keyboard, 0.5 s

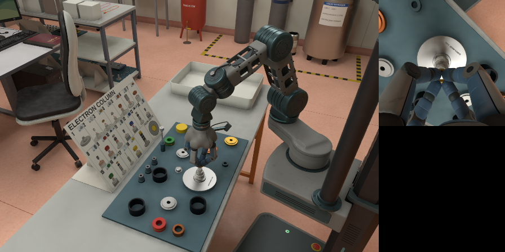R 41 773 832, 0 100 0, -49 0 -87, 9, tips 0 -14 156, 13 0 155, 0 14 156, -14 0 155. Camera 890, 0 59 80, 100 0 0

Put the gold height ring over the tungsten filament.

> d1 f24 s1 x9
